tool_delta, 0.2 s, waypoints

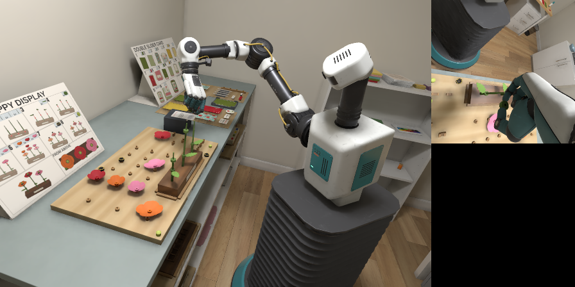R -52 393 927, -28 96 3, 65 21 -73, 5, tips 17 32 106, 18 61 108, 7 44 67, -10 41 60, -21 41 54. Base. Camera 618, 6 49 87, 99 -11 0

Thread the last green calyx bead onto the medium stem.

R491526492485516519497t500501499i500497499m500500500r500500500l500500500 B500500500
